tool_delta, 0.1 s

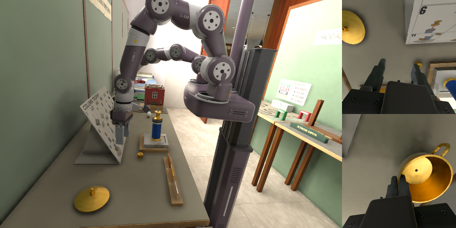R -314 408 1174, 0 100 0, -80 0 60, 5. L -160 334 608, 0 100 0, 9 0 100, 56. Base. Camera 484, 4 33 94, 99 -11 0

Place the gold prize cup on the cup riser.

R509477473500500514495 L499500500500500500500 B500500500
